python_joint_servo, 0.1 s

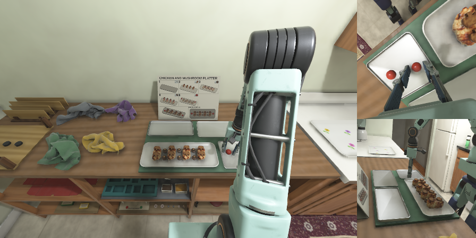R joints 6 35 -15 114 16 33 -12, 451 -141 919, 0 0 -100, 34 94 0, 43. Torso joints 427. Base. Camera 3 135 1568, 73 0 -68, 1 -100 0
arm.servo_j([0.102, 0.617, -0.266, 1.990, 0.281, 0.570, -0.215])
arm.gripper.move(0.043)
torso.move(0.427)
base.move(0.000, 0.000, 0.000)

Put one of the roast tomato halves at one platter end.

arm.gripper.move(0.027)
